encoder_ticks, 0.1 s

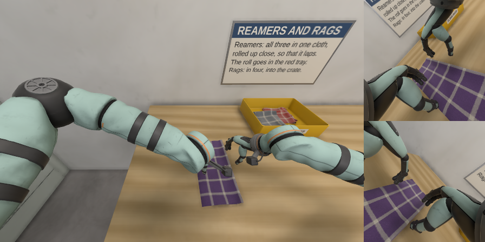R joints 52 74 -41 128 77 -74 75, 475 -192 76, 0 13 -99, 96 29 4, 50, tips 13 8 105, 18 70 105, 3 71 105. L joints 112 30 -95 112 77 -74 126, 436 -86 77, -5 -11 -99, -96 29 1, 50, tips 13 -8 104, 18 -71 105, 3 -71 105. Torso joints 209. Base. Head 0 30. Camera 173 -2 491, 77 0 -64, 0 -100 0
2637,2884,1577,3510,2925,1201,2897,50,13,8,105,18,70,105,3,71,105,3323,2395,965,3325,2929,1205,3478,50,13,-8,104,18,-71,105,3,-71,105,209,0,0,2048,2048,2388

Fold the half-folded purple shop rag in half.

2640,2868,1555,3550,2889,1129,3039,50,13,8,105,18,70,105,3,71,105,3319,2389,945,3310,2916,1181,3553,50,13,-8,104,18,-71,105,3,-71,105,208,0,0,2048,2048,2387
